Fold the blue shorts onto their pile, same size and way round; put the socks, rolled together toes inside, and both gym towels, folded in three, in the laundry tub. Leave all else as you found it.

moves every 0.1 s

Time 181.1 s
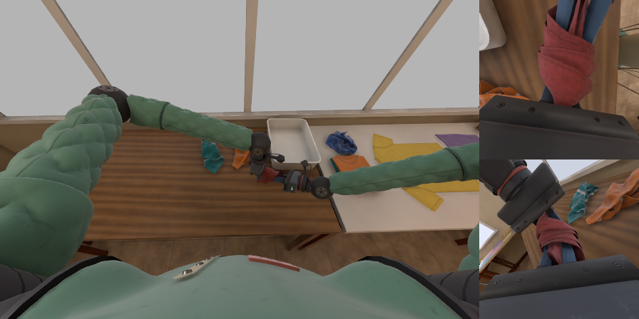C553 R529653344411523540546541579012e674562303 L523663347513599494459500409014e395574358 E500552

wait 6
R500498499501500500504
hold
hold
hold
L498499499
L497499499
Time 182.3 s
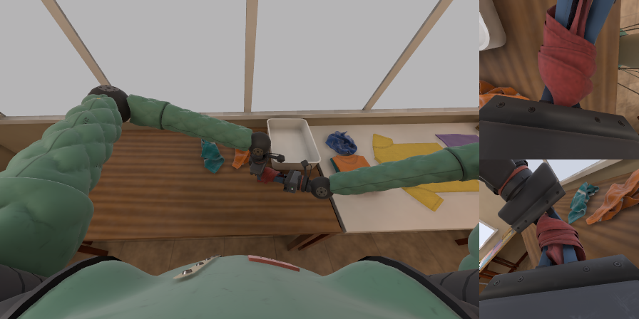C553 R529653344411523540546541579014e674562303 L523663347513599494459500409014e395574358 E500552

L496500500
L494500501
L493500501
L492500502
L492501502
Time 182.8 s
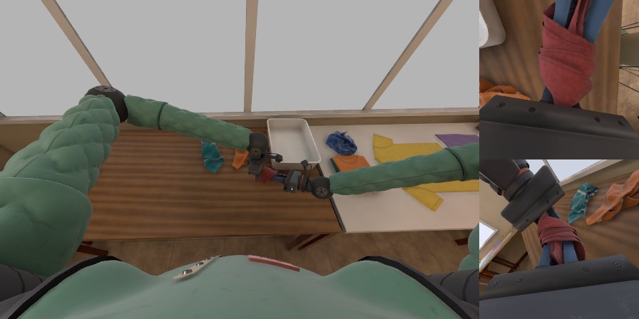C553 R529653344411523540546540579015e674562303 L521663348513599494459500409014e392574357 E500552

L492500502
L493500502e496499499
L494500502e498497500
L495500501
hold
